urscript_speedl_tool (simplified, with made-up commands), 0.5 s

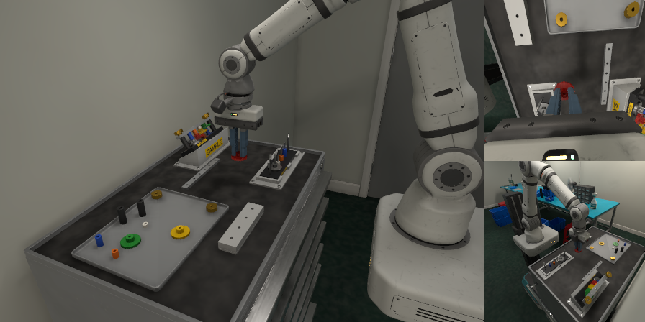R -15 360 759, -1 100 0, -91 -1 41, 13. Base. Camera 457, -1 46 89, 100 2 0

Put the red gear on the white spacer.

speedl(in_tool([-0.186, -0.115, -0.018, 0.00, 0.00, 0.01]), a=5)
rq_move(255)
set_base([0.000, 0.000, 0.000])
